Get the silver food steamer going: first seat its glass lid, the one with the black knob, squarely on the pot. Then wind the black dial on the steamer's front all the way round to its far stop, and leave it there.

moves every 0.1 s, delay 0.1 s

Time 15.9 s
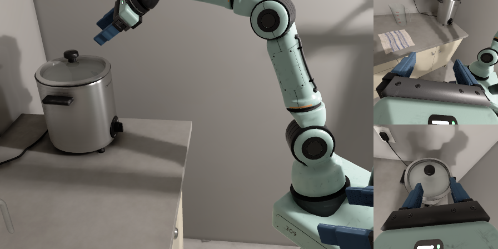C533 R442585511419557511489467594063e558560474 L558604357431544558565501576094e656560368

R537531499533485506496
R525545495533485505500
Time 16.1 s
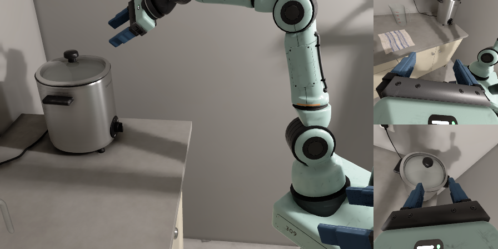C533 R450588511415551514483448584059e568558474 L558603357431544558565501576094e656560368

R517552492533485505496
R510554490533486506500
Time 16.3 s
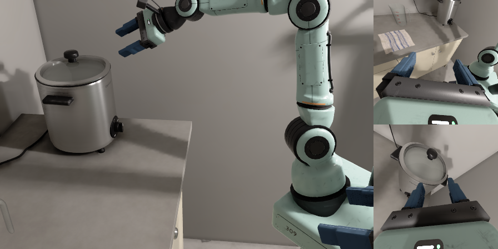C533 R453597510412545516478432571055e575559477 L558604357431544558565501576094e656560368

R506555489533486506496
R503556487532486506500
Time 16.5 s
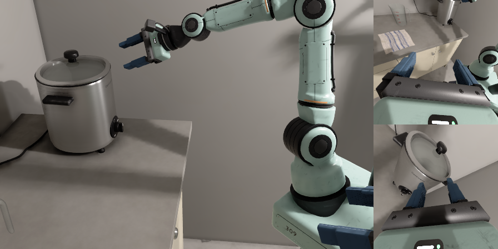C533 R454606509409538517476419554051e577561484 L558603357431544558565501576094e656560368

R501557486530486506495
R501563484522489505500
